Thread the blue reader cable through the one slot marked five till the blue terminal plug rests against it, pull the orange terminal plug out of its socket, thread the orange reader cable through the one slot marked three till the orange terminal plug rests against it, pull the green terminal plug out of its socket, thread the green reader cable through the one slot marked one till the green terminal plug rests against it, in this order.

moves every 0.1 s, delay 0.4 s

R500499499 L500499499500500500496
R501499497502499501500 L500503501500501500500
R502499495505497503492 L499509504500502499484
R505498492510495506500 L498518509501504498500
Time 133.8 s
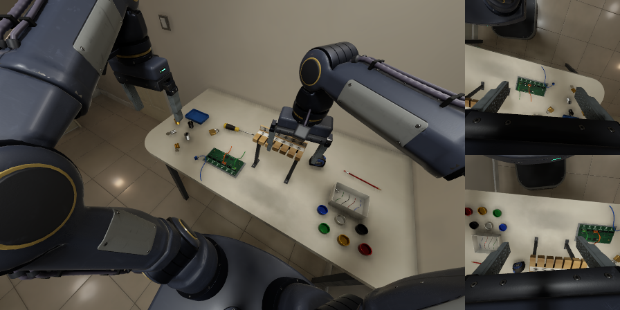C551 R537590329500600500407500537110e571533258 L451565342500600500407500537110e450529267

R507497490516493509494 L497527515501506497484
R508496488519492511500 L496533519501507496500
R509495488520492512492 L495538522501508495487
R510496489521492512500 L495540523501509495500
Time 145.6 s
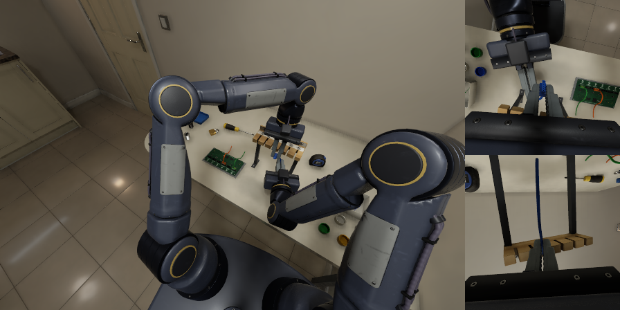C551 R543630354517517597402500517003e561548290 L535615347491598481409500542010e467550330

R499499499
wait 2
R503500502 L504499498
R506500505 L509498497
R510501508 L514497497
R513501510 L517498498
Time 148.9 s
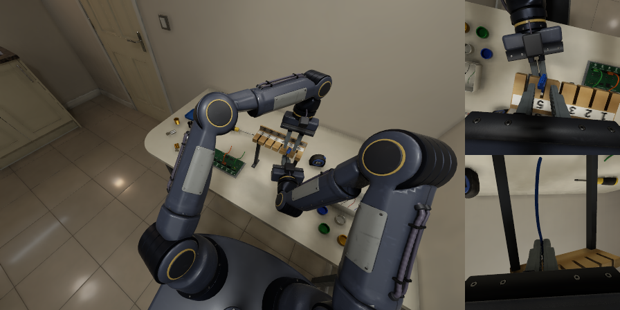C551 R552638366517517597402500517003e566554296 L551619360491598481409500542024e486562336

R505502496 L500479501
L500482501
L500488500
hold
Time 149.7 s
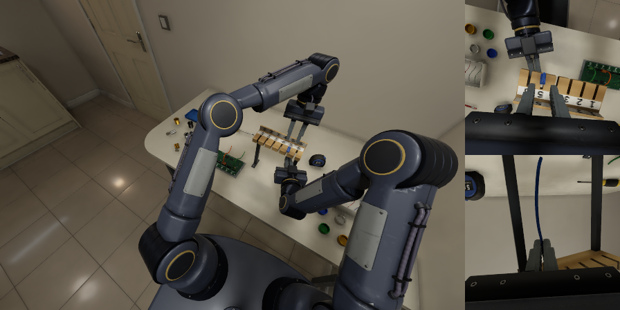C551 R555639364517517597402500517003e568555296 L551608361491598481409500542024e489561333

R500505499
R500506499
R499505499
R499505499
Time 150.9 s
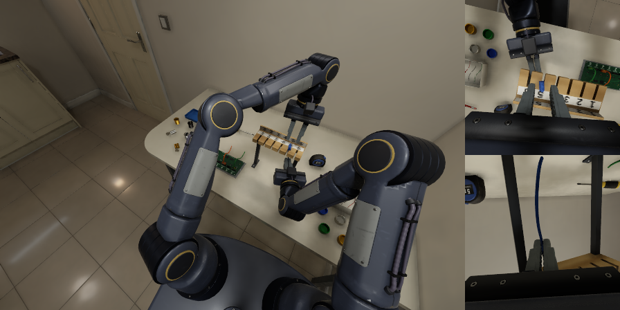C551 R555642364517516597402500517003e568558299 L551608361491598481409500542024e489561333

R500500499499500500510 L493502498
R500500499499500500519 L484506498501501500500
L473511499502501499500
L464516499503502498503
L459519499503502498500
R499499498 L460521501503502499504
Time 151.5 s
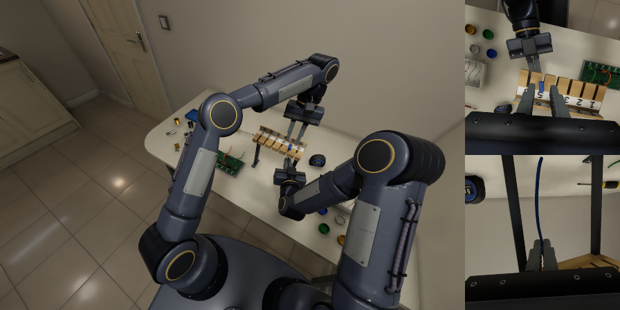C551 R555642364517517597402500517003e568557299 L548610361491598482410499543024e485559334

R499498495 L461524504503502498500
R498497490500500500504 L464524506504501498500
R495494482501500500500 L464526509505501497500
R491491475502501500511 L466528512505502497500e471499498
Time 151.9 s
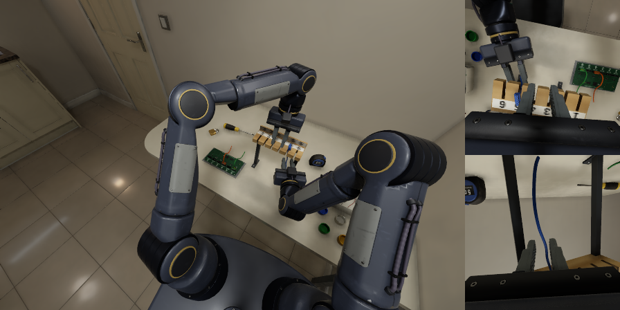C551 R555642364517517597402500517022e568557299 L532618361493599487411499545028e467552332

R485487472 L466530514506502497500e474502500
R480482472501501500507 L468530516506502496503
R480479473 L468529516507501496500
R482480477499500500500 L468530516507501496500
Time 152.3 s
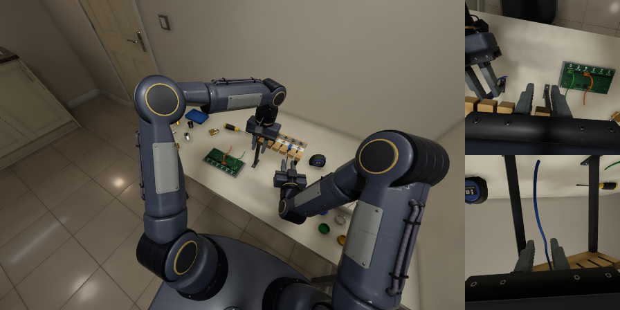C551 R554640358517517597402500517033e567556297 L518628364496600493412500547028e454550330

R487484483498499500500 L468530517508502496500
R492489489 L468529517508503496500
R496494494 L469527516508503496500
L470529515507502496500
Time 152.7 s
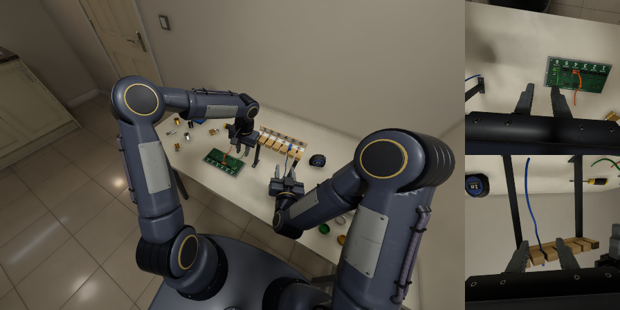C551 R545632346518516597402500518044e562549291 L503644373503600503413501549031e444551329

L477530512506502497500
L486529508504501498500
L493523504
L498515501
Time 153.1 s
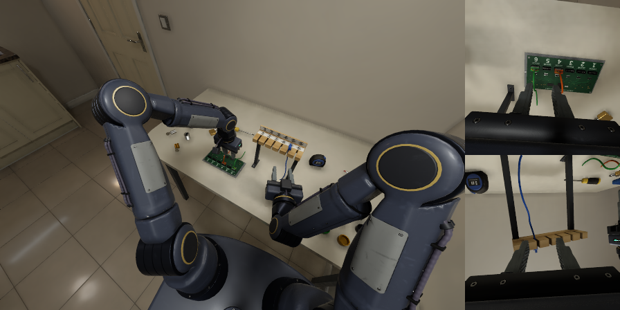C551 R543629343517518597402500518044e561546287 L489657380509599514415500553031e437553329

L501507499
hold
hold
hold
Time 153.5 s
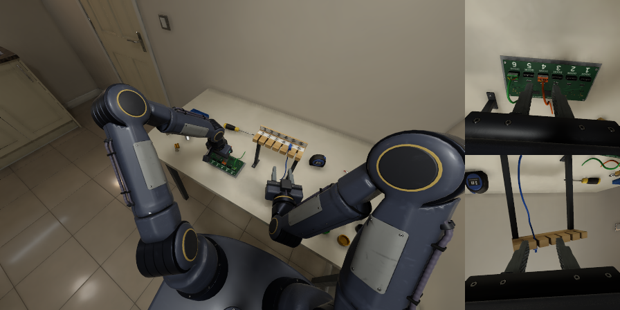C551 R543629343517518597402500518044e561546287 L485667383511598517416500554031e436557333

L500499499
hold
R501499499
hold
R501499499
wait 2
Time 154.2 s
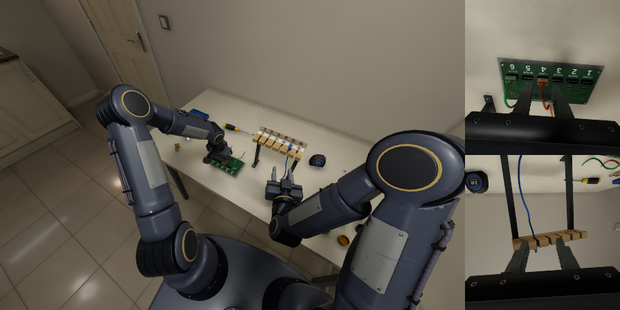C551 R543629343517518597402500518044e561546287 L485668383511598517416500554031e436557334

L501504500
L502510502e500509508
L502515503
L502516503
L502512502
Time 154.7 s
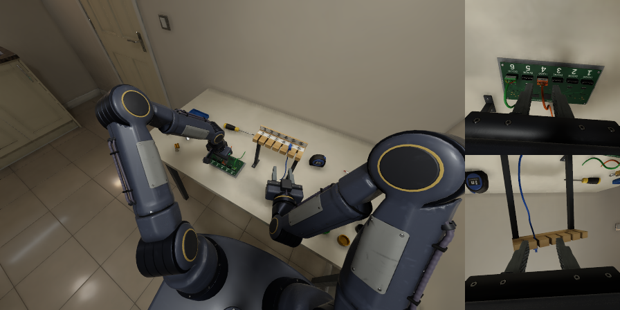C551 R543629343517518597402500518044e561546287 L485669383511598517416500554031e437558334

L501507501
L501502500
L501500499
hold
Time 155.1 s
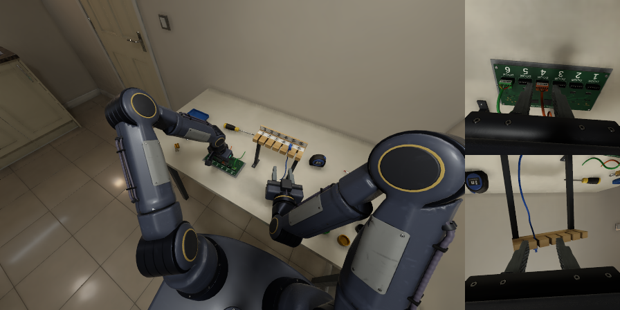C551 R543629343517518597402500518044e561546287 L486675384511598517416500554031e438562338

L500499499500500500469
hold
hold
hold
hold
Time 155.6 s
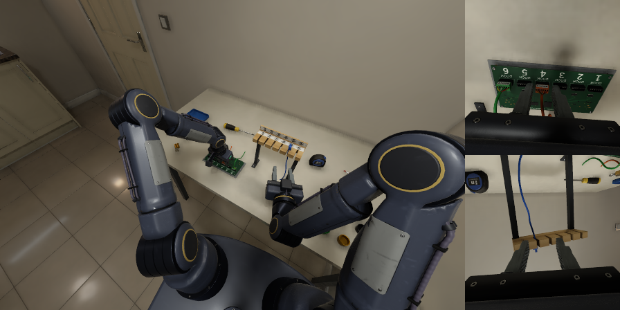C551 R543629343517518597402500518044e561546287 L486676385511598517416500554031e438563339

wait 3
L500498499
L500496499
L500493499
L500488499
L500480499500499500500
L500472499499497500500
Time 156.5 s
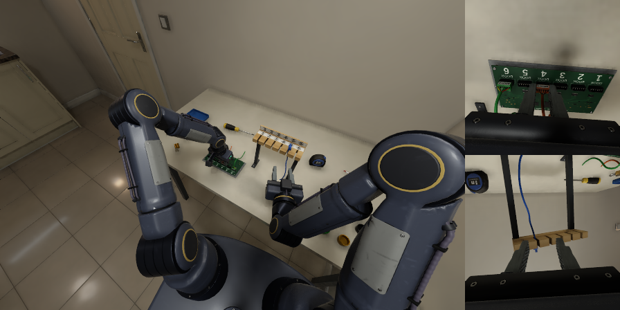C551 R543629343517518597402500518044e561546287 L486676385511598517416500554020e438562339

L500468498496493500500
L501463497493489499500
L502459493489485498500
L504458490486482498500
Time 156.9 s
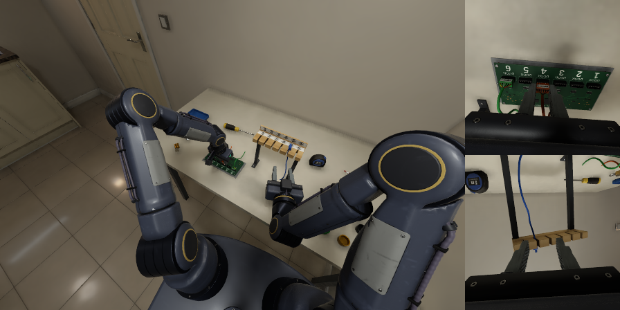C551 R543629343517517597402500518044e561546287 L486669385511598517414501552020e437559335

L508461486484480497500
L512465482483480497500e501497497
L516472478483482497500e502499501
L521475474482482497500e504500502
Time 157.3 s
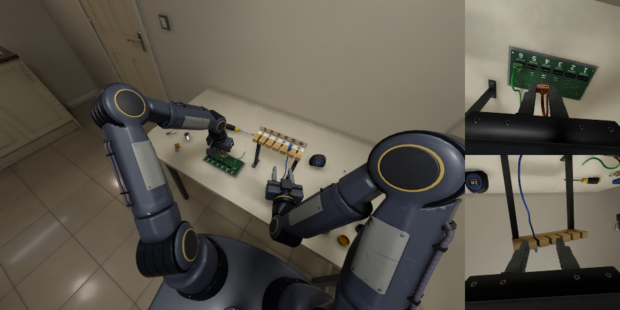C551 R543629343517518597402500518044e561546287 L486654383511599507407508535020e436554330

L526479471482482497500
L529483471481483497500
L534483472481483497500
L537483475481484497500
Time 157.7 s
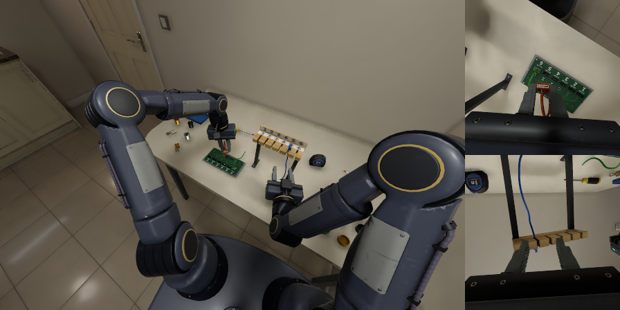C551 R543629343517518597402500518044e561546287 L494639373518597483402518499020e436552328

R497499501 L540481477481483497500
R493500504 L542480480481482496500
R486500508 L543478482481482496500
R480499511 L544477485481483496500
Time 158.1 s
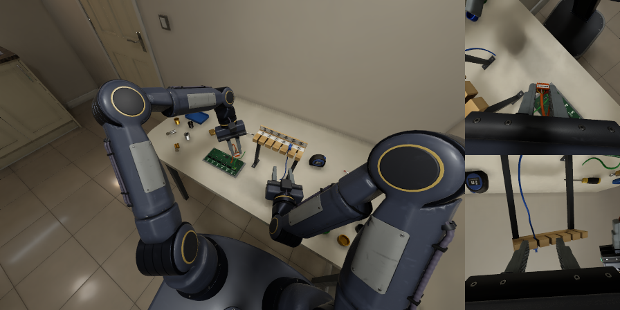C551 R543629343517518597402500518044e561546287 L506633363527590465405518473020e440553331

R478499512 L541478489483484496500e508508509
R479500511 L536480491486485497500e506506507
R483500508 L526484493489489498500
R490499505 L516490496494494498500
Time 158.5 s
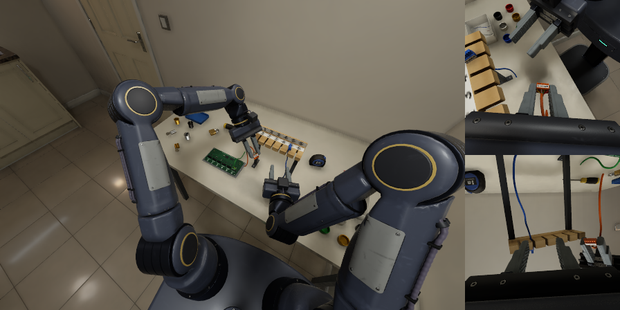C551 R537629347517517597402500518044e558547289 L526622355545573448419509442020e446555334

R496499502 L508495498497497499500
hold
hold
hold
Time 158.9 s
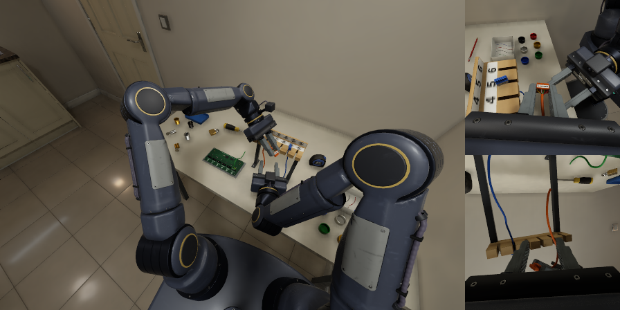C551 R530629351517517597402500518044e553548291 L538616352555563445429500429020e448557336

hold
hold
hold
hold
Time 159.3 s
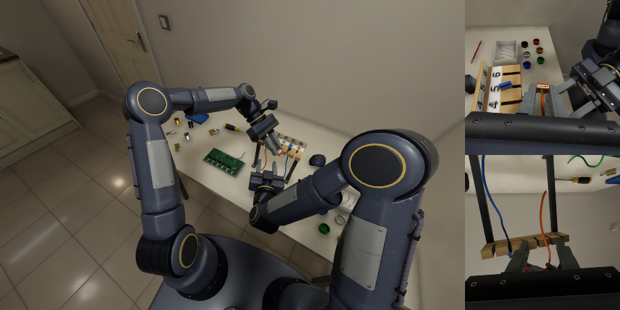C551 R530629351517518597402500518044e553548291 L539616352556562445430500428020e448557336

hold
hold
hold
hold
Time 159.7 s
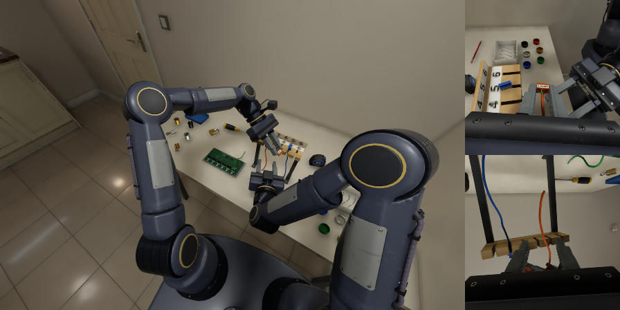C551 R530629351517518597402500518044e553548291 L539616352556562445430500428020e448557336

hold
R500500503500499500497
R501501507
R502502513
R502503516
R502502514500500500488
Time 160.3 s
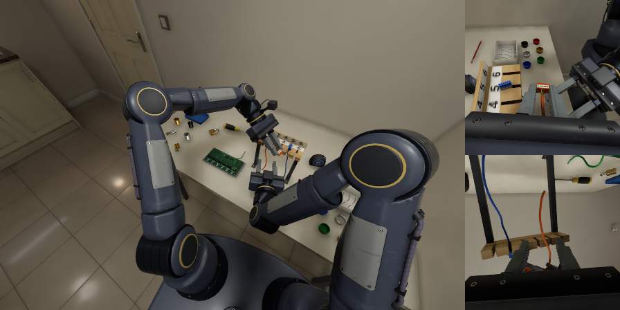C551 R530629352517518597401500517044e553548291 L539616352556562445430500428020e448557336

R502501509
R501501503
R500500500
R500499499
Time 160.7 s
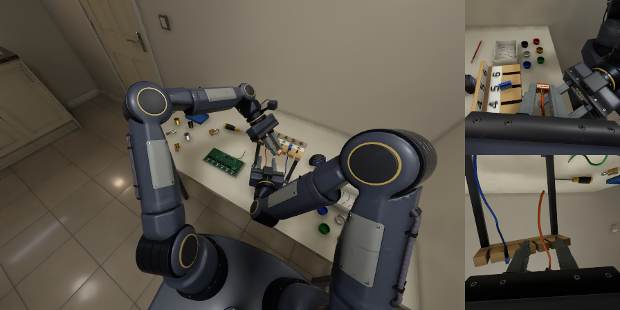C551 R531630358517518597401500517030e554550293 L539616352556562445430500428020e448557336

R500499499500500500470
hold
hold
hold
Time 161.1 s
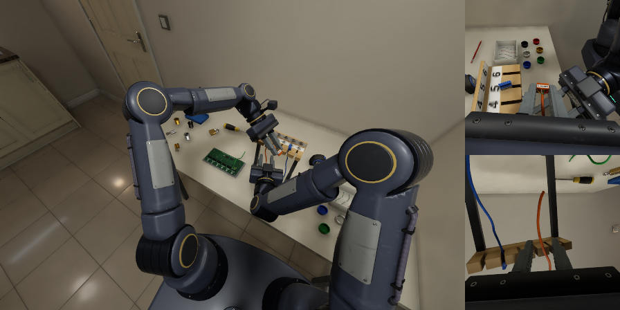C551 R531631360517518597401500517030e555550293 L539616352556562445430500428020e448557336

hold
hold
hold
hold
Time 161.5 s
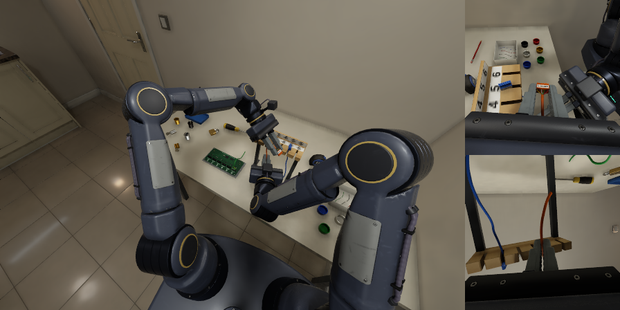C551 R531631360517518597401500517003e555550293 L539616352556562445430500428020e448557336

R504499503 L499496499
R507499508 L497493501
R510500512 L496491503
R511501514 L496491505
R511501515 L500495507
R510502514 L505500509
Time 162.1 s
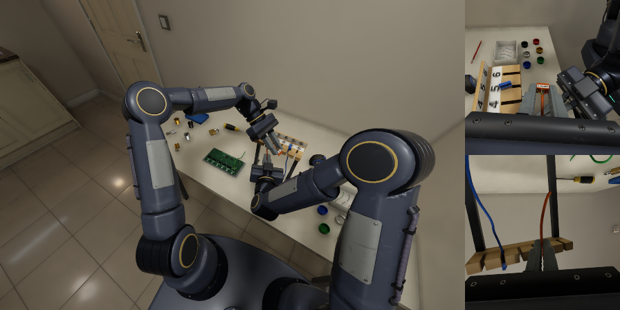C551 R533631362517518597401500517003e556550293 L538614353556562445430500428020e448556336

R509502512 L508504510
R508503510 L508505510
R506505507 L508506509
R503507503 L508508508
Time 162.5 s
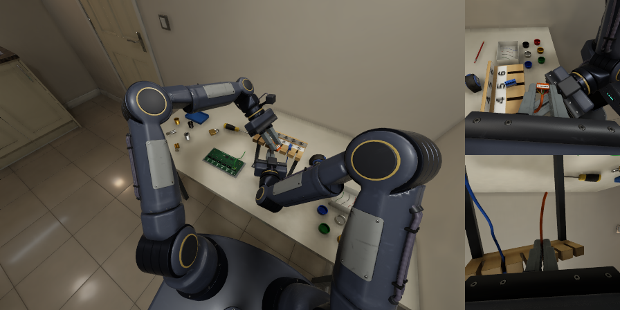C551 R537631369517518597401500517003e559551294 L538612356556562445430500428020e449557337

R501509501 L509510508
R500510499 L509510508
R500508499 L507509506
R500505499 L505506503
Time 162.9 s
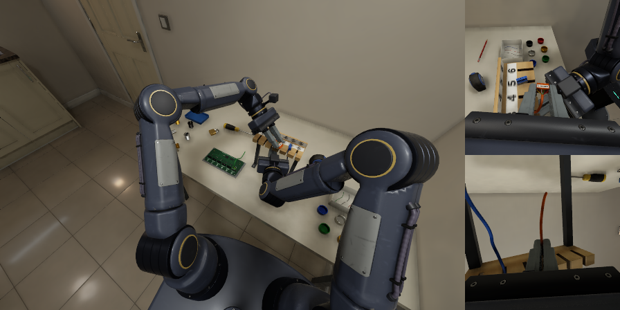C551 R539634372517518597401500517003e560554296 L542616361556562445430499428020e453561341

R500502498 L503503502
hold
hold
hold
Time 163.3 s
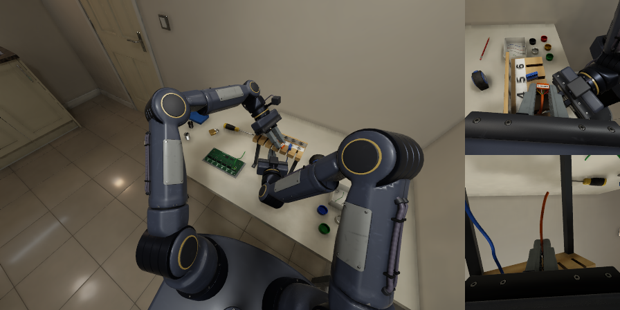C551 R539638372517518597401500517003e559556299 L545620364556562445430500428020e456565343

L500499498500500500518
hold
hold
hold
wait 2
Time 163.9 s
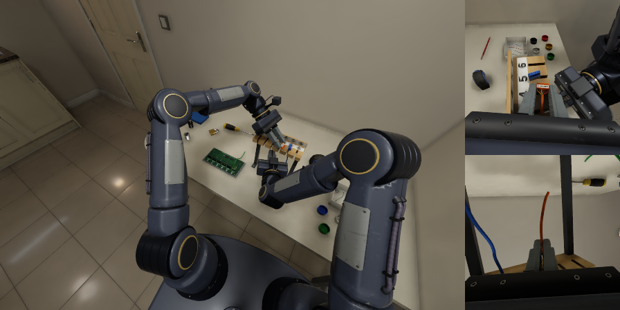C551 R539638372517518597401500517003e559557299 L545620364556562445430500428021e456565344

R501501499 L499497500
R503504498 L498493501
R506507496 L496488503
R509510494 L494482504
R509512495e507511508 L494482504
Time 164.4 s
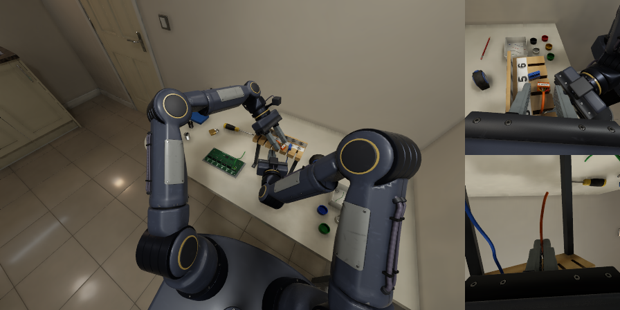C551 R539638372517518597401500517003e559557299 L545620364556562445430500428038e456565344

R506513496 L496485503
R504513497 L498491502
R503512497 L499496500
R502511498
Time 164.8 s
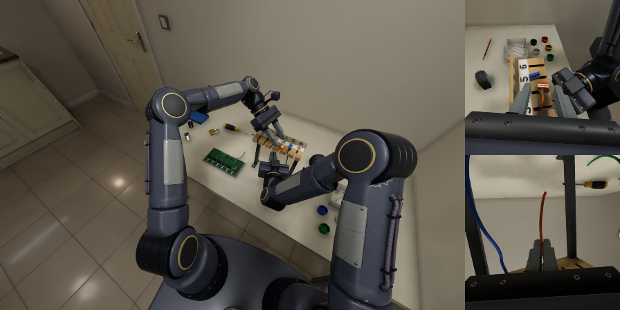C551 R542642371517518597401500517003e561560302 L543614366556562445430500428038e456563342

R501508498
R501505498
hold
hold
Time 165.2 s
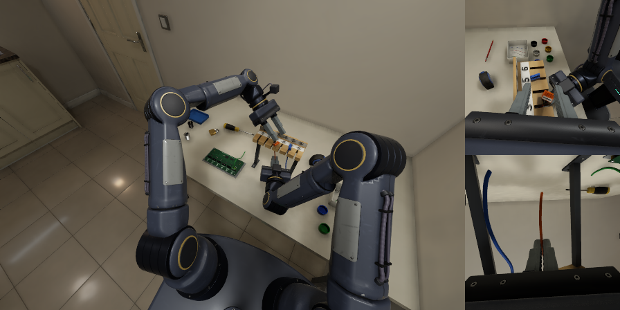C551 R544648370517518597401500517003e561564305 L542611367556562445430500428038e456563342

hold
hold
hold
R500500499
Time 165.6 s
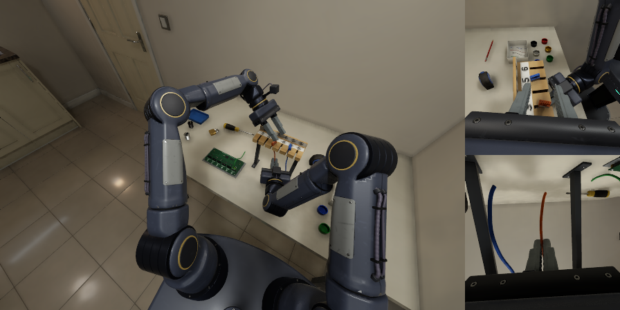C551 R544649370517518597401500517003e561566306 L542611367556562445430500428038e456563342

R500502499
R501505499
R501506499
R500506499
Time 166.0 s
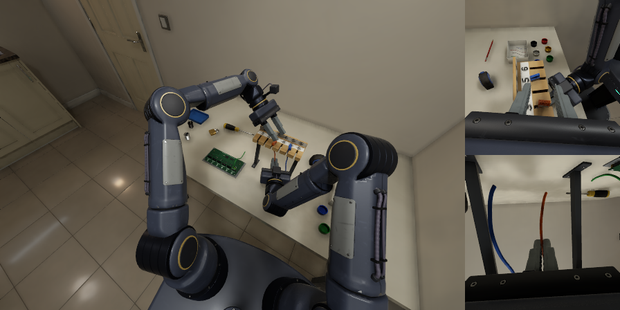C551 R544649370517518597401500517003e561566306 L542611367556562445430500428038e456563342

R501499498
hold
hold
R500500499
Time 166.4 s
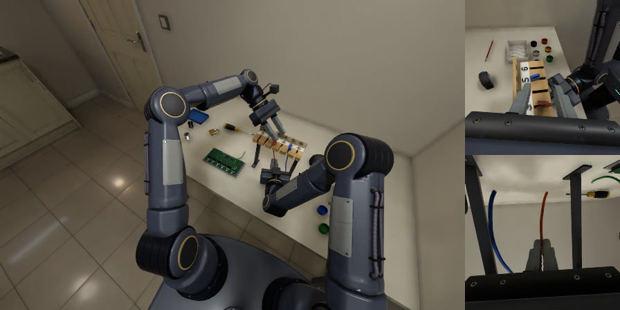C551 R544651370517517597401500517003e560568308 L542611367556562445430500428038e456563342

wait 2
R501500498500500500511 L497501497503502500500
R501500498500500500519 L492504494506505501500
L486508491510510502500
R500499499 L482511489514513502497
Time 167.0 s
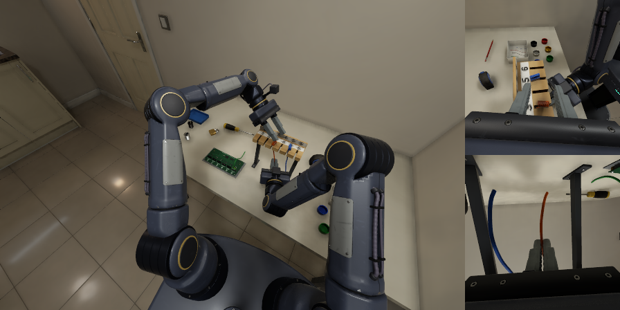C551 R544651370517518597401500517003e561567307 L542611367556562445430500428038e456563342

L479513488517515502500
R499498498 L477515488518516502500
R499497492 L477517489518517503500
R497495484501500500505 L478520492518517504500
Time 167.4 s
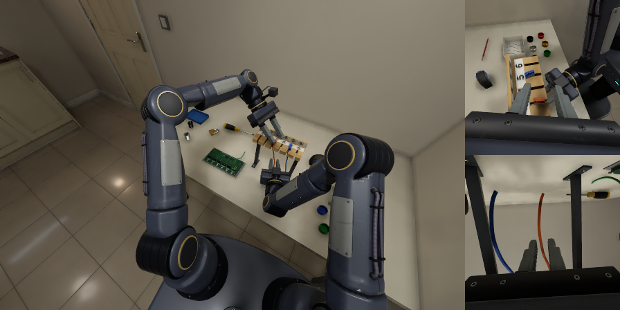C551 R544651370517518597401500517022e561567307 L536615364548570448421508439038e454560339

R492489477503502500500 L478524496518517504500
R486481473505503501516 L480522498517517503497
R481473472506504502500 L481522500518517503500
R480469476504505501507 L482523502517517503500
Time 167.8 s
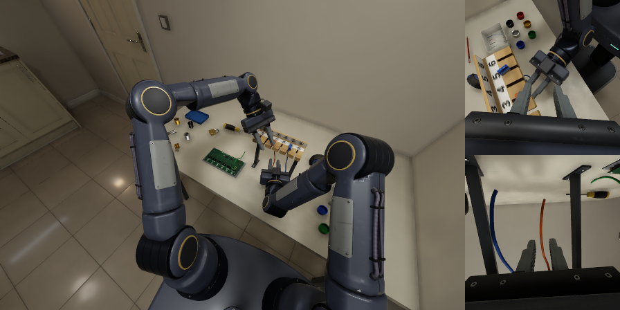C551 R544650368517517597401500517022e560566307 L528620360536583457410519461035e450554334

R480468481499502500500 L483525505517517503500
R482470485495498499500 L483526509516516502500
R488477491495496499500 L483526511515516502500
R493485496497496499500 L481527512515516502500e493502501
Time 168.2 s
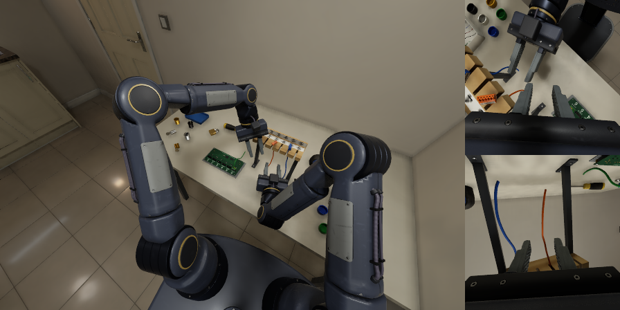C551 R537641356521512597402497522044e554561303 L519631360523593473403521490032e447550330

R497492498499497499500 L480527513515516502500e493503501
L479526514515516503500e495502501
R500499499 L478527514515516503500
R500500499500500500500 L480527513514515502500
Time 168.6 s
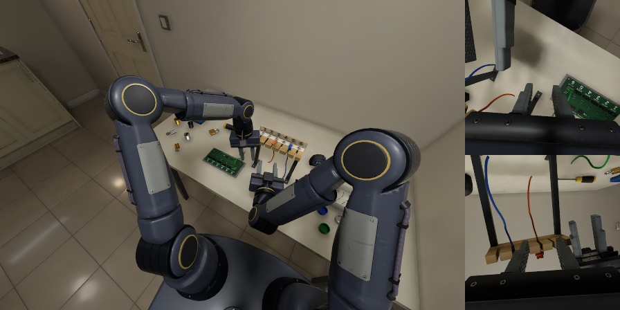C551 R530629351518517597402500518044e556550293 L510645366515599493404516524032e445550329

L484529510510511502500
L490529507507507502500
L496523504504503501500
L499516501
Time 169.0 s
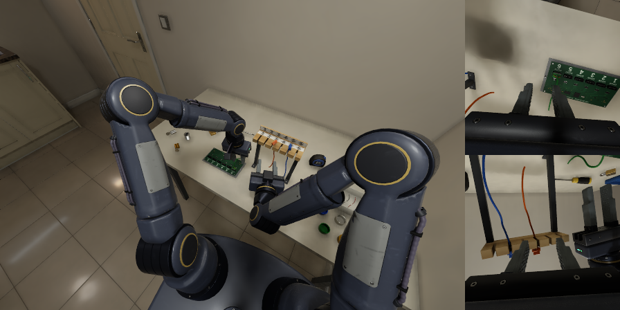C551 R530629351517517597401500517044e556549292 L502655371512599510411506546032e443551330

L500508499
hold
hold
hold
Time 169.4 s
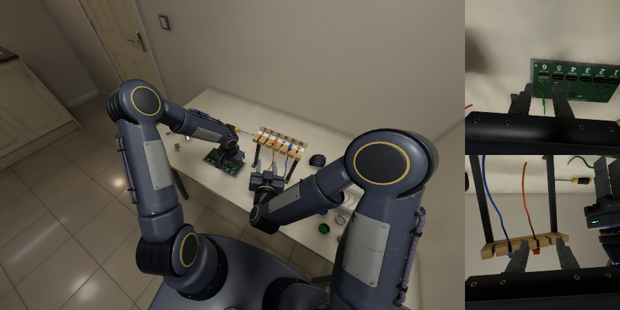C551 R530629351517518597401500517044e556549292 L498667374511598517416500554032e445555334

hold
hold
hold
hold
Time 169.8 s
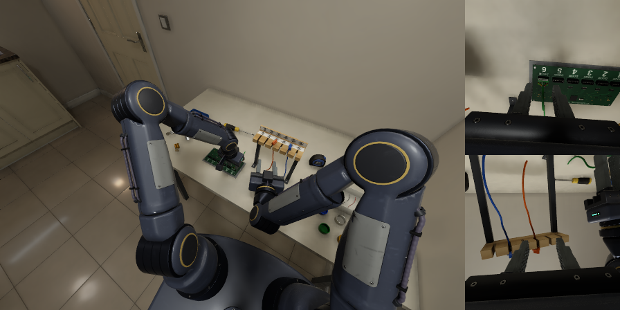C551 R530629351517518597401500517044e556549292 L498668374511598517416500554032e446555334

hold
L501505501
L502511502
L502515503
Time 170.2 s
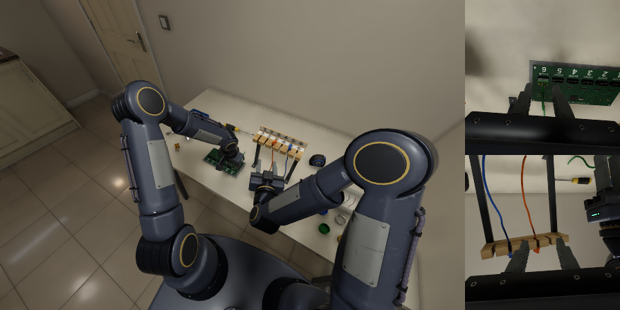C551 R530629351517518597401500517044e556549292 L498668374511598517416500554032e446555334

L502515504500499500500
L502512502
L502507500
hold
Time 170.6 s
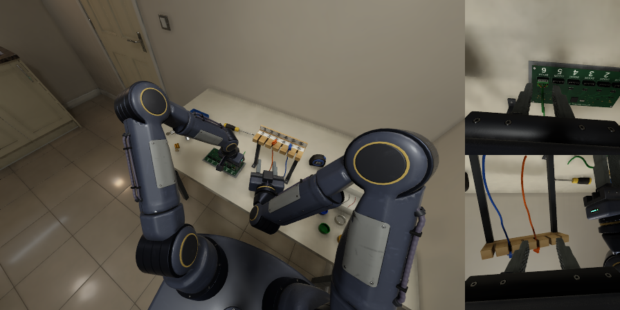C551 R530629351517518597401500517044e556549292 L499672375511598517416500554032e447557337

hold
hold
L500499499501500500468
hold
